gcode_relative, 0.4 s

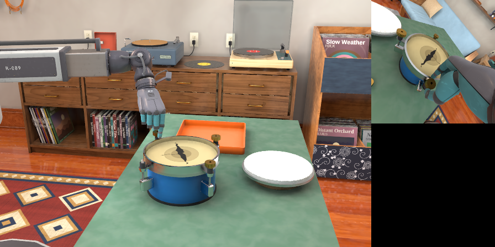R 649 -225 141, 0 2 -100, 10 -100 -2, 14, tips 15 24 122, 16 71 123, 7 34 83, -8 31 75, -18 31 65. Base. Camera 444 -1351 592, 24 91 -35, 97 -25 0

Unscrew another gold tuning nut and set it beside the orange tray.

G91 G1 X0.5 Y0.1 Z0.6 A-0.1 B0.0 C-7.6 S13.8
M100 (thumb) 0.1 1.9 -0.2
M100 (middle) 0.1 2.2 3.4
M100 (ring) 0.1 -0.5 2.1
M100 (little) -0.2 0.8 4.2
